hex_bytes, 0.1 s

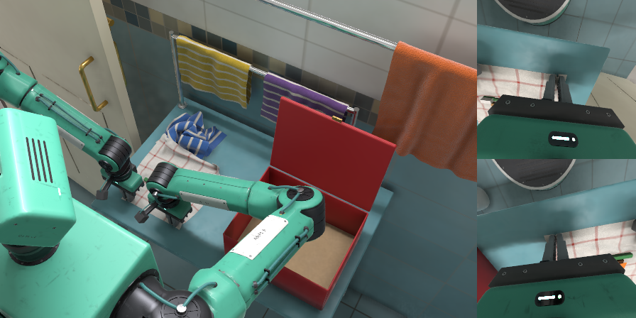R -200 1315 711, 0 100 0, -85 0 53, 4. L -337 1315 793, 0 100 0, -85 0 53, 8. Base. Camera 1328, -1 82 57, 100 1 0

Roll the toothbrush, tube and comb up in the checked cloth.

80080F8017F980C7FFF9B7FF7EF800800800800F64800800800
